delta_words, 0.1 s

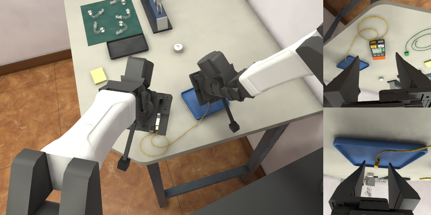R 98 737 491, -27 74 62, -91 1 -40, 47. L -81 654 331, 10 92 38, -97 1 23, 75. Camera 760, -5 85 52, 100 6 0

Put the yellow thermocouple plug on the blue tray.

R right 2 up 26 near 5 tipaway 0 open 28 L tipaway 0
